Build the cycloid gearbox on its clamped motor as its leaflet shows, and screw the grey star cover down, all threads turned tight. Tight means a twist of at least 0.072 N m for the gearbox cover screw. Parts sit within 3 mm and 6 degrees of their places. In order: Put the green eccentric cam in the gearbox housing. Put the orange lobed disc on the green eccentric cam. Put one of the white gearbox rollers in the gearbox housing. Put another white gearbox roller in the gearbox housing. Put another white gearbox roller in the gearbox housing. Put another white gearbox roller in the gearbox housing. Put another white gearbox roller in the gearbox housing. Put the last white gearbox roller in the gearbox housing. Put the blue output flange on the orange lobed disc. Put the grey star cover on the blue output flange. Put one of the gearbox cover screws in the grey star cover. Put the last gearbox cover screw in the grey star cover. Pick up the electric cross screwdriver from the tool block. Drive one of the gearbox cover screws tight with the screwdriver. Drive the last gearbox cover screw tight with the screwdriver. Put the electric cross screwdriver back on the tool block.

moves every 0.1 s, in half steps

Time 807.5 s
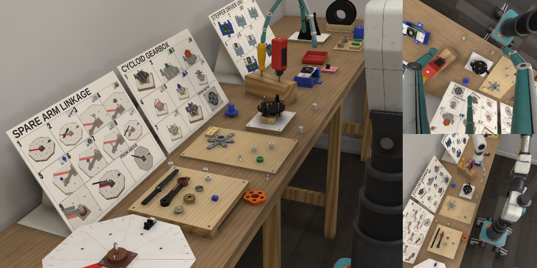C526 R566629673500600500452500412175t500404700i583548700m417548700e650534693

R500498496
Rt500506500i495497500m505497500
R497498492t500512500i490494500m510494500
R497498490t500512500i490494500m510494500
Rt500511500i491495500m509495500
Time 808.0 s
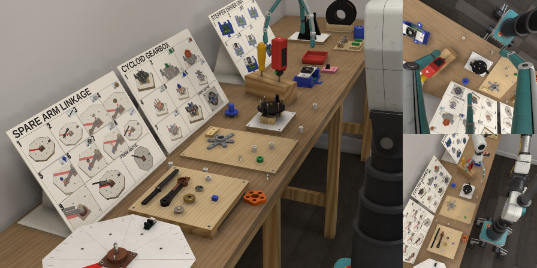C526 R566629672500600500452500412157t500415700i574542700m426542700e649533693

Rt500511500i490495500m510495500
Rt500511500i490495500m510495500
Rt500511500i491495500m509495500
Rt500511500i491494500m509494500
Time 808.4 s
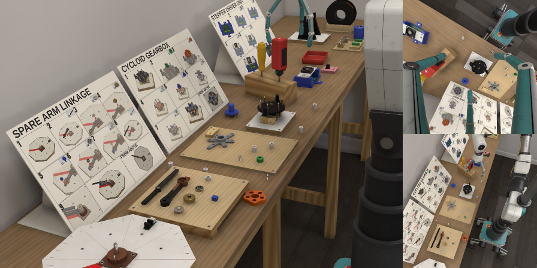C526 R566629672500600500452500412131t500429700i562536700m438536700e649533693

Rt500511500i491494500m509494500
Rt500511500i490494500m510494500
R500496496t500511500i490494500m510494500
R500494494t500511500i490494500m510494500
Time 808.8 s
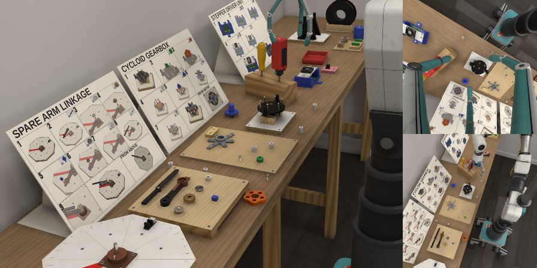C526 R566629672500600500452500412102t500443700i550529700m450529700e649533693

Rt500511500i490494500m510494500
Rt500512500i490494500m510494500
Rt500512500i490494500m510494500
Rt500512500i489494500m511494500
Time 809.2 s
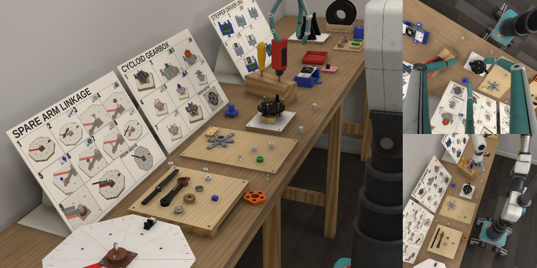C526 R566628672500600500452500412073t500458700i538522700m462522700e649533693

Rt500512500i489494500m511494500
Rt500513500i489494500m511494500
Rt500506500i490494500m510494500
Rt500506500i495497500m505497500
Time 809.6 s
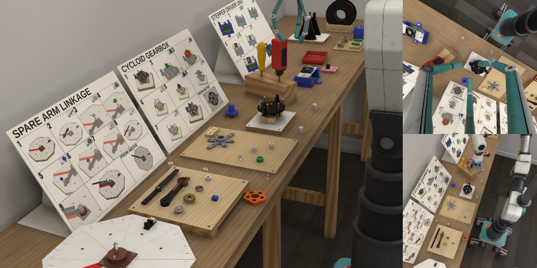C526 R566628672500600500452500412043t500473700i525514700m475514700e649533693

Rt500504499i496498499m504498499
R502498498t500502500i499499500m501499500
R504498500
R507498507500502502500
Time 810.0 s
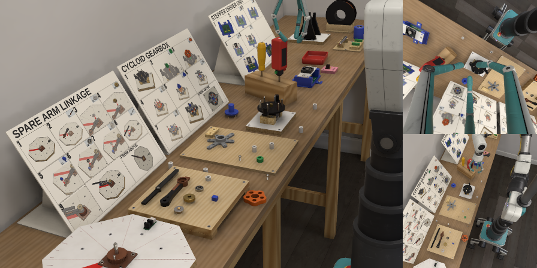C526 R566628672500600500452500412036t500476700i522512700m478512700e649533693

R511498511498504504500
R517498515496504504500
R520500520496506506500e549538512
R524502522494506505500e555546512
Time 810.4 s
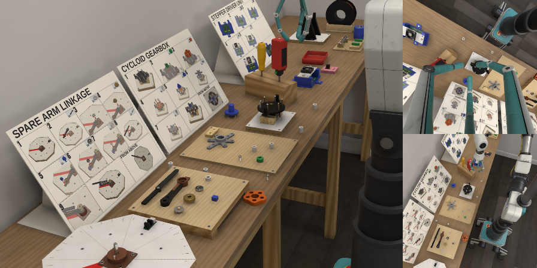C526 R568629675498600498450497413036t500475700i522512700m478512700e655537694

R526506522493506507500e561556513
R528510522491504507500e565570517
R526516520489504509500e565582519
R525522514487502509500e561594521
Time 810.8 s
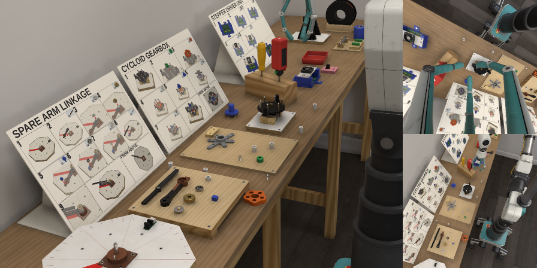C526 R572630678493599493448490415036t500475700i522512700m478512700e665547696

R520528506485500511500e555604520
R514534497483496511500e546616522
R505538486483492511500e536622523
R494542475481486513500e516634525
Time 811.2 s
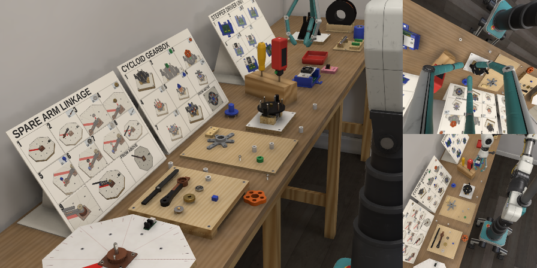C526 R575636679487598483450479416036t500475700i522512700m478512700e672564700

R483544463481482513500e498638526
R470544451481476513500e478638528
R459542438483472513500e458628527
R450538428485466511500e440618525
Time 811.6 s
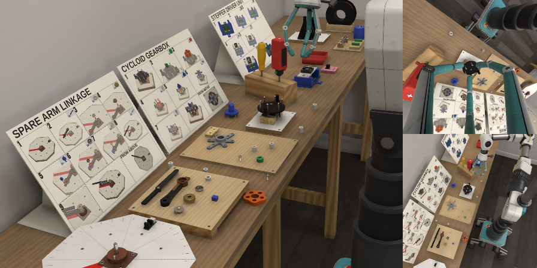C526 R571643671482594471462466414036t500475700i522512700m478512700e670588704

R443532417489460511500e422604524
R439526411493456511500e404592520
R436520402495452512500e390578517
R436514399499450510500e382560517
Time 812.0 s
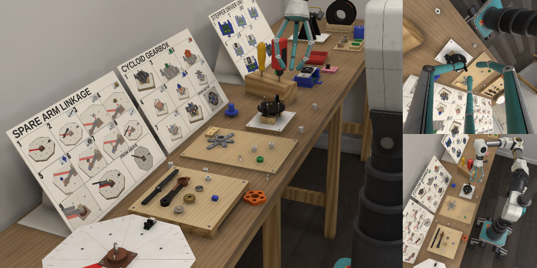C526 R561648657485591461486459410036t500475700i522512700m478512700e654605708

R438506399503446510500e371542512
R444502399509446509500e365526507
R450498402513444509500e361510501
R455496406517446509500e362494495
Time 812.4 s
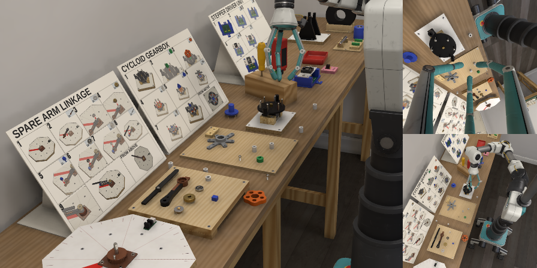C526 R552649641492592461516463409036t500475700i522512700m478512700e630612710

R461494415521448508500e366480491
R466494423523450508500e373468486
R471494433526452506500e383460483
R477494442528456506500e393454479
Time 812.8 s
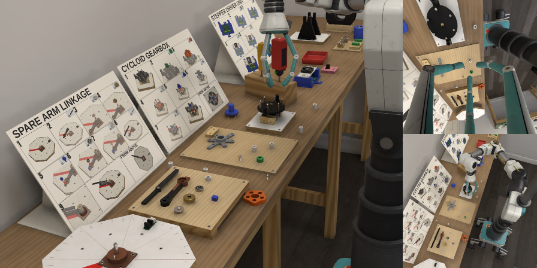C526 R546649629498596471544475414036t500475700i522512700m478512700e607607708

R482494450528460504500e405448478
R485494459528464504500e414448475
R488494469526468504500e430448476
R490494475524472504500e440454477
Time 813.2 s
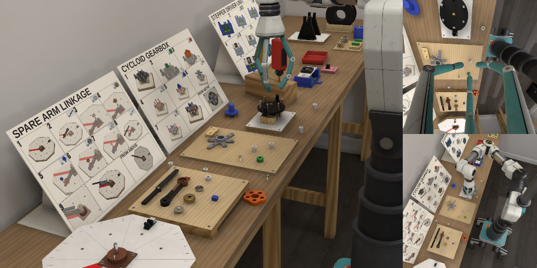C526 R543649623501599487562489422036t500475700i522512700m478512700e591599703

R491494481522476504500e451458480
R493496485518482501500e461464481
R495496490514486501500e473472486
R497496492510490501500e485484493
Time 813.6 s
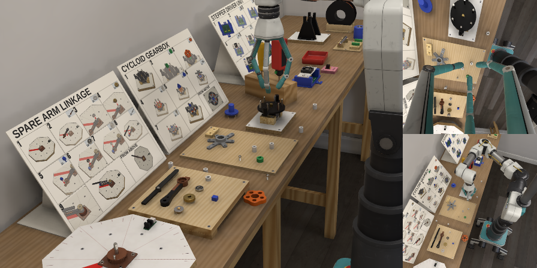C526 R542648622500600498571498429036t500475700i522512700m478512700e583592700

Re494492498
hold
hold
hold
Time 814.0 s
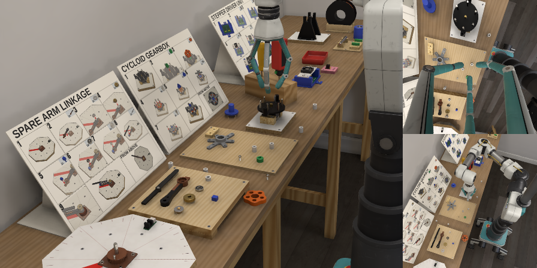C526 R541648622500600500573500431036t500475700i522512700m478512700e582591699

R494492475500494500500
R484488453500488500500
R472498423500480500500
R462516401500474500500
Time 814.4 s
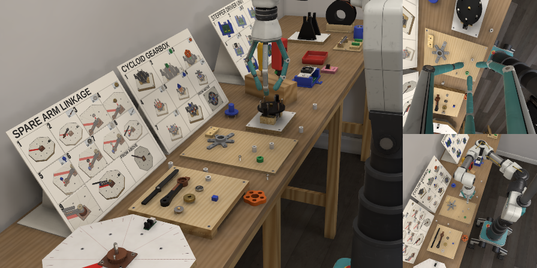C526 R538648614500600500577500437036t500475700i522512700m478512700e575591695

R457550388500468500500
R457578386500464500500
R466602405500464502500
R476610430500466502500
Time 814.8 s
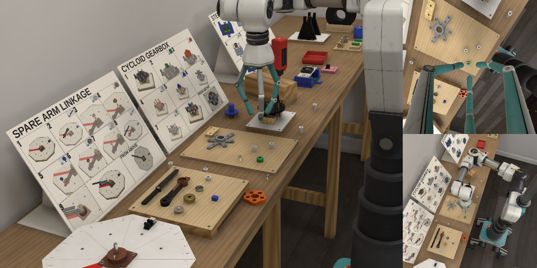C526 R532661597501600500588499453036t500475700i522512700m478512700e561596681

R486608455500472502500
R492596473500476502500
R497574486498482502500
R501554492
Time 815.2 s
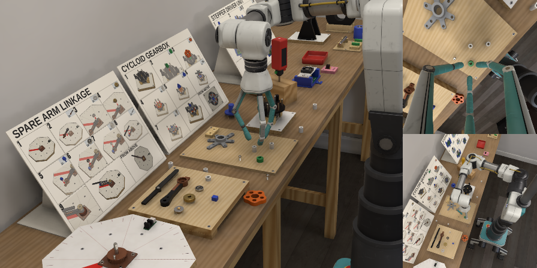C526 R530676593500600500594500465036t500475700i522512700m478512700e558605677

R500532496
R500516498
hold
hold
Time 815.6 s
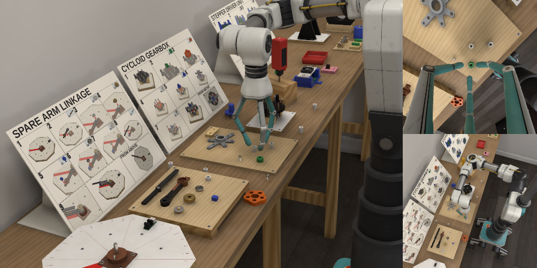C526 R530679593500600499594500466036t500475700i522512700m478512700e559607677

hold
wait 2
R505510490502506500500
R509520483502510500500
R512528481502512500500
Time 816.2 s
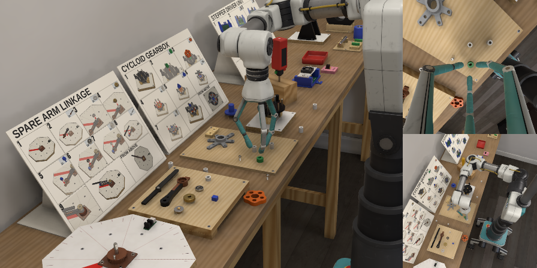C526 R531681592500600500593500463036t500475700i522512700m478512700e558608676

R507528487
R505526492500506500500
R502524496
R502518496
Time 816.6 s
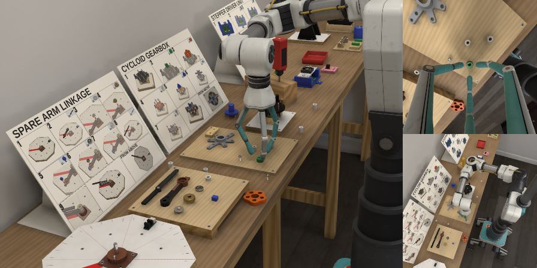C526 R531685591500600500592500460036t500475700i522512700m478512700e558611675

hold
hold
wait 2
R500500498
R500504498
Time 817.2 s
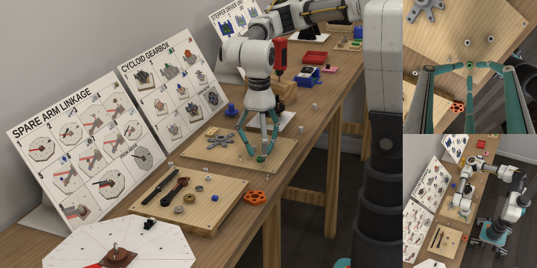C526 R531687591500600500592500460036t500475700i522512700m478512700e558612675

R500508498
R500510498
R500510498
R500510498
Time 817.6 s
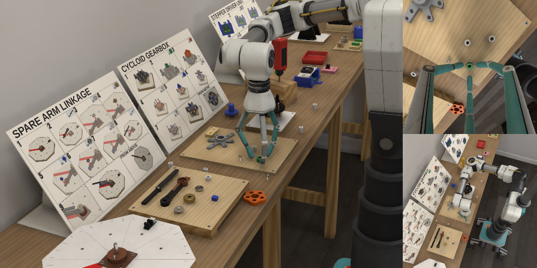C526 R531688591500600500592500460036t500475700i522512700m478512700e559613675

R500510498
R500510498
R500510498
R502510498
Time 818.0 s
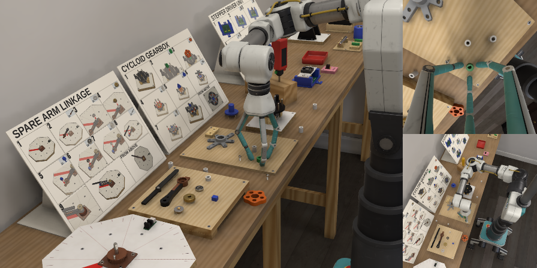C526 R531690591500600500592500460036t500475700i522512700m478512700e559614675

R502510498
R502510498
R500498498
Rt500501500i499501500m501501500
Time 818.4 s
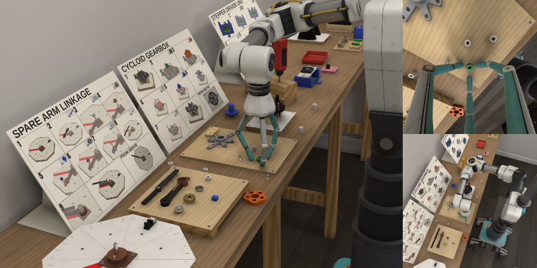C526 R531690591500600500592500460036t500475700i522512700m478512700e559614675

hold
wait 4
R502496498
hold
hold
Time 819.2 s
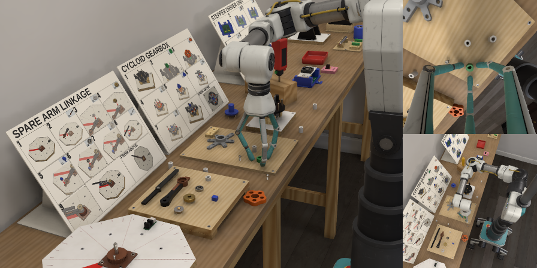C526 R531690591500600500592500460036t500476700i521513700m479513700e559614675

hold
Rt500503500i498498500m502498500
Rt500505500i496497500m504497500
Rt500505500i496497500m504497500
Rt500505500i496497500m504497500
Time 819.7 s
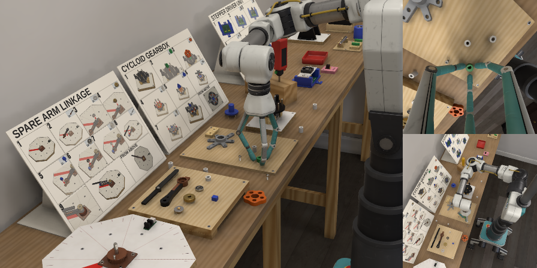C526 R531690591500600500592500460026t500481700i517510699m483510700e559614675

Rt500505500i496497500m504497500
Rt500505500i496498500m504498500
Rt500501500i499500500m504498500
Rm504498500
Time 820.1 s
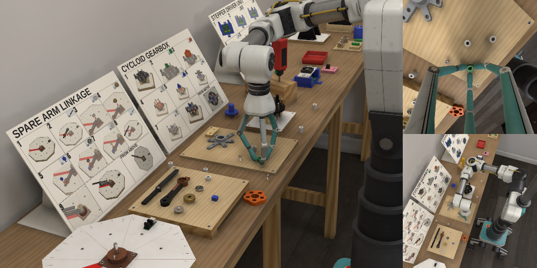C526 R531690591500600500592500460019t500484700i515510700m488507699e559614675

Rm504498500
Rm504498500
Rm504497500
Rt500502499i498498499m501499499
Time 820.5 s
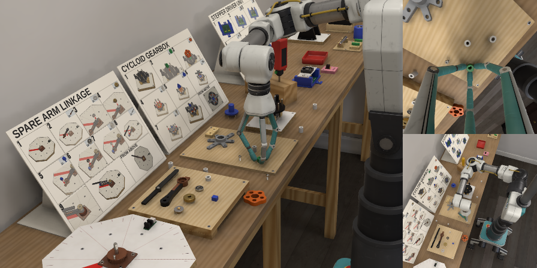C526 R531690591500600500592500460017t500484700i516509700m491505700e559614675

Rt500507498i492495497m507496497
Rt500513496i485491494m513493494
Rt500513496i484491494m514492494
Rt500510497i488492496m511494496
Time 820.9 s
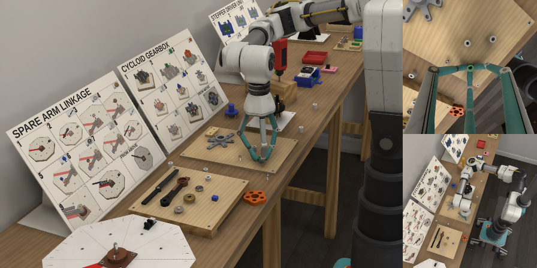C526 R531690591500600500592500460013t500486699i514510699m493504699e559614675

Rt500509497i488491495
Ri488490495
Ri488489495
hold
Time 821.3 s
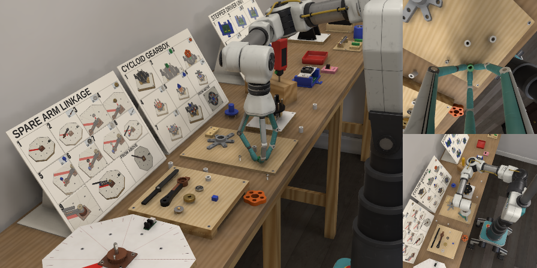C526 R531690591500600500592500460013t500486699i514509699m493504699e559614675

Rt500510497m511494496
R500486498500494500500t500511496i487489494m511494495
R502464498500484500500i486489494
R503440510500466500500m511494495
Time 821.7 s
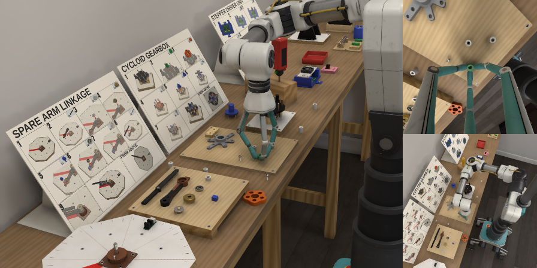C526 R531687591500600500594500465013t500486699i514509699m493504699e559613675

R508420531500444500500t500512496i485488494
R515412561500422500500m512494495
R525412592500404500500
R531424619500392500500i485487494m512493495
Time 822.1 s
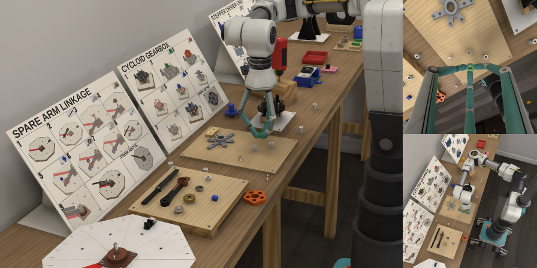C526 R534674602500600500600500508013t500486699i514509699m493504699e563603683

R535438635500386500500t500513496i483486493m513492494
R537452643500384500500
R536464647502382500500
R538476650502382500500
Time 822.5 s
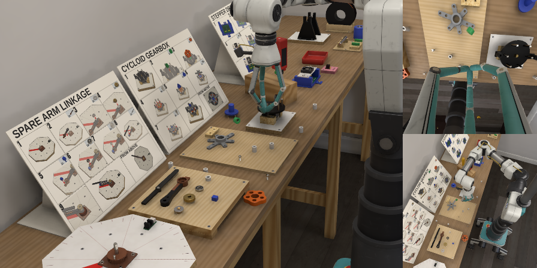C526 R540666626499600499574501567000t500492697i507501697m499501696e584596700

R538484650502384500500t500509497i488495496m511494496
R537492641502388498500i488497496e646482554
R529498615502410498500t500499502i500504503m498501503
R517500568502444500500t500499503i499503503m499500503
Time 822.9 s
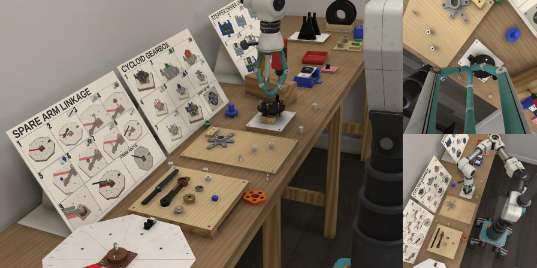C526 R545665648500600500526501597000t500492698i508503699m498502698e607593709

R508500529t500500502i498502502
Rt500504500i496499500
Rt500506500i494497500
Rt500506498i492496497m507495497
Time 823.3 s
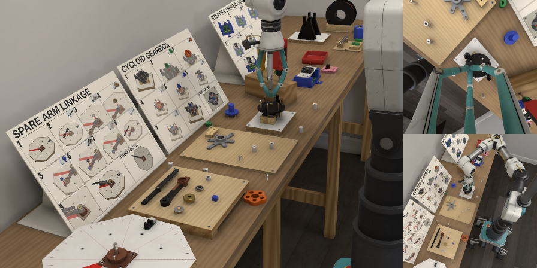C526 R546665650499600500519500598000t500494700i506503701m496503700e611593710

Rt500510496i487493494m513492494
R500492498500506500500t500507497i491495496m509494496
R500476498500528500500t500499499i499500498m501499498
R498458498500554500500t500487500i510506499m489506499
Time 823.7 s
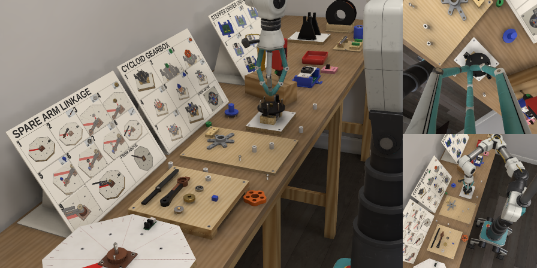C526 R546663650499600500527500596000t500493699i506503699m496503699e611593710

R492446495500584500500t500482500i515509500m483509500
R486442495500606500500m484509501
R476444494500618500500e480474494
R470448494500624498500
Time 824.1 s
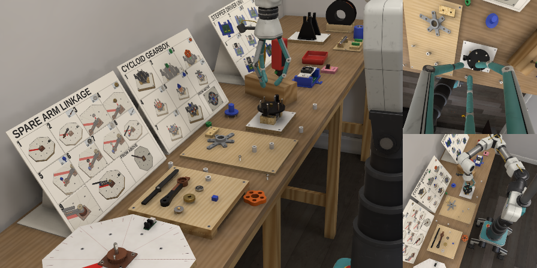C526 R543655650499600500575501566034t500476700i520511700m479512700e609590710

R460454493500626498500i501501500
R455460490500628498500
R448468492500628500500
R447476490500628500500e461486487
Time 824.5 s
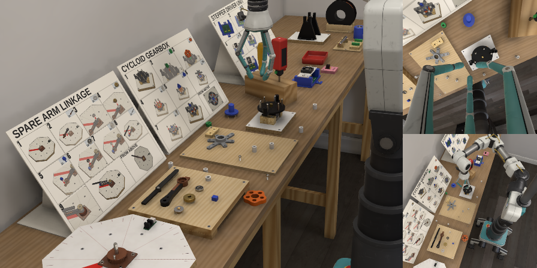C526 R535649649500600500600500500035t500476700i521512700m479512700e602586708

R443482489500628500500e459482485
R445490491502622500500e457488482
R450498492502608500500e467494487
R462506493500588500500
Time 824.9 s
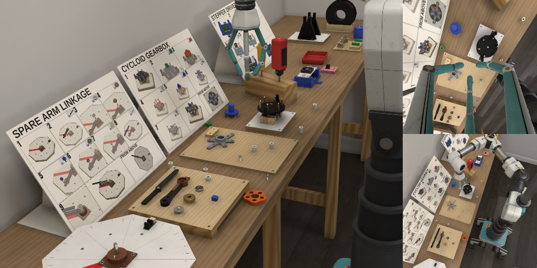C526 R527648648501600500579499438035t500476700i521512700m479512700e594584705

R478504494500556500500
R490502495
hold
hold
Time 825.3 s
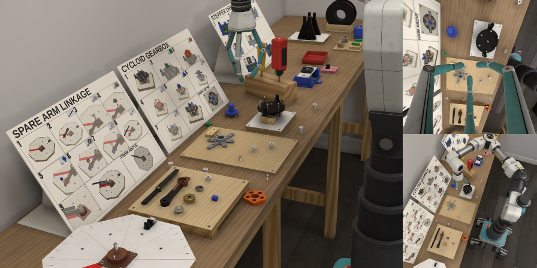C526 R525648648501600500566499425035t500476700i521512700m479512700e592584704

hold
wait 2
R484490505500462502500
R463486513500422502500
R444490520500390500500
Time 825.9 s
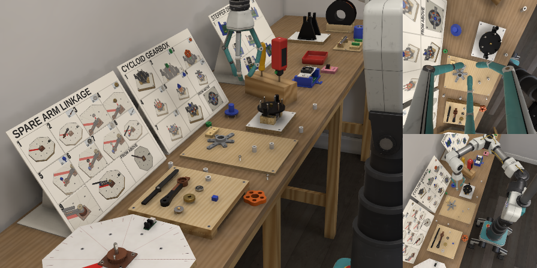C526 R522647649500600500578500437035t500476700i521512700m479512700e591584704

R436502523500376500500
R434514523500370500500
R438524525500366502500e473512486
R440534523502364502500e473516486
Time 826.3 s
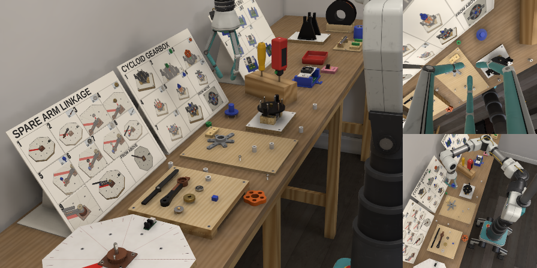C526 R512649653501600499600499504035t500476700i521512700m479512700e585586701

R444540522502364504500e479516488
R448548518500364502500
R452554518500364502500
R459560515500364502500
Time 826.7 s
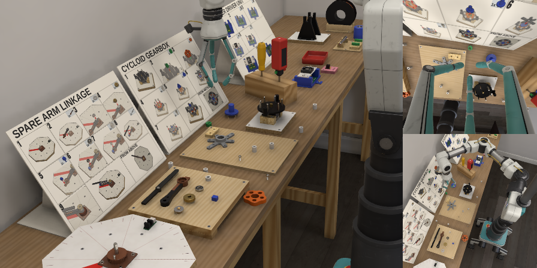C526 R503657657501600500569500572035t500476700i521512700m479512700e581589698

R465564513500366502500
R471566510500366502500
R475568508500366502500
R482572505500364502500
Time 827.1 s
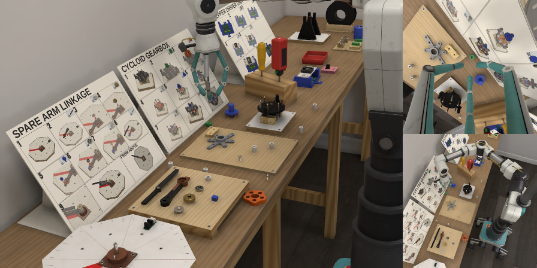C526 R497668659501600499501501600035t500476700i521512700m479512700e578594696

R486572505500364502500
R490574501500366502500
R494570500500372502500
R496562500500398502500
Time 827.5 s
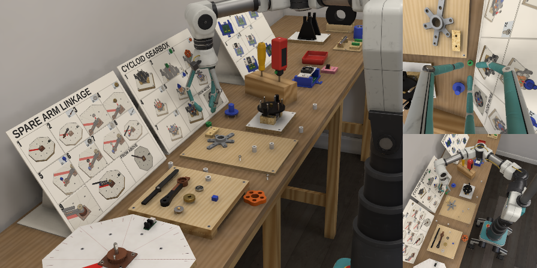C526 R495680660500600499432501573035t500476700i521512700m479512700e577599695

R500548500502428502500
R500530498502460500500
hold
hold
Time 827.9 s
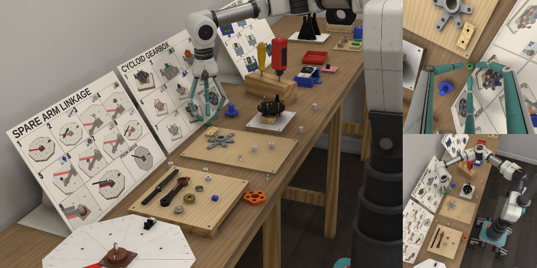C526 R495687660500600500413500549035t500476700i521512700m479512700e576602694

R500498498500498500500
hold
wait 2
R502500496t500501499i498499499m502499499
R502504496t500506499i492496498m508495498
